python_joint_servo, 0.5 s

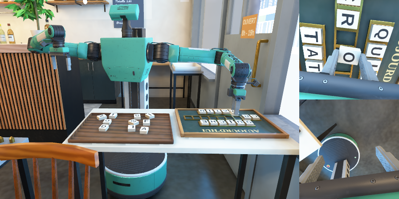R joints 108 70 -84 133 -69 102 -104, 386 -298 255, 0 0 -100, -18 -98 0, 110. L joints 106 104 -110 97 86 -86 93, 367 701 64, 1 -1 -100, 99 15 1, 43. Torso joints 567. Base. Camera 1423 530 429, -92 -25 -30, -26 97 -1
right.servo_j([1.892, 1.223, -1.470, 2.316, -1.212, 1.783, -1.818])
right.gripper.move(0.110)
left.servo_j([1.846, 1.810, -1.912, 1.691, 1.506, -1.494, 1.618])
left.gripper.move(0.043)
torso.move(0.567)
base.move(0.000, 0.000, 0.000)

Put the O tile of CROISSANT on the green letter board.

right.servo_j([1.892, 1.222, -1.470, 2.316, -1.211, 1.784, -1.818])
left.servo_j([1.823, 1.838, -1.911, 1.649, 1.494, -1.471, 1.620])
left.gripper.move(0.034)
